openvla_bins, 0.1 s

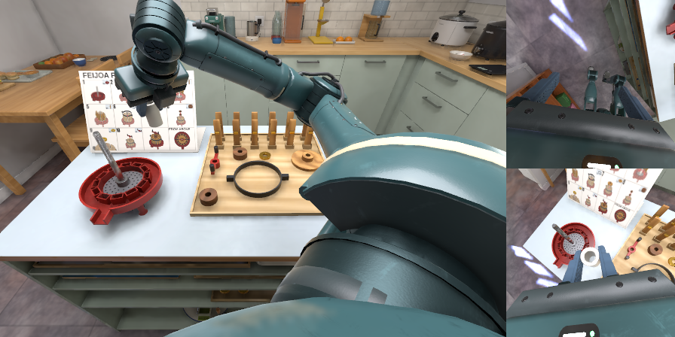R -222 -132 464, -47 26 84, 70 -48 53, 29. L -438 134 105, 0 75 66, 65 -50 58, 110. Base. Head -50 41. Camera 512, 0 -75 -66

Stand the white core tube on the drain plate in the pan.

128 128 128 128 128 128 44 128 128 128 128 128 128 255 135 130 130 128 128
